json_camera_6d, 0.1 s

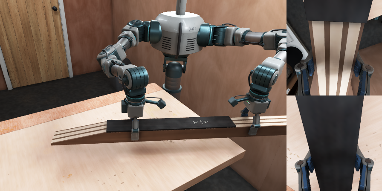R -34 130 844, -5 85 52, 10 52 -85, 65. L 408 120 892, -3 86 52, -10 -52 85, 65. Camera 1601, 3 -86 -51
{"right": {"position": [-0.034, 0.130, 0.844], "rotation": [0.994, -0.010, 0.109, 0.098, 0.524, -0.846], "gripper": 0.065}, "left": {"position": [0.408, 0.120, 0.892], "rotation": [-0.994, 0.028, -0.106, -0.105, -0.516, 0.850], "gripper": 0.065}}

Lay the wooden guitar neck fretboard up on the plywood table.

{"right": {"position": [-0.033, 0.124, 0.841], "rotation": [0.995, -0.010, 0.099, 0.090, 0.521, -0.849], "gripper": 0.055}, "left": {"position": [0.408, 0.115, 0.891], "rotation": [-0.994, 0.028, -0.104, -0.104, -0.515, 0.851], "gripper": 0.055}}
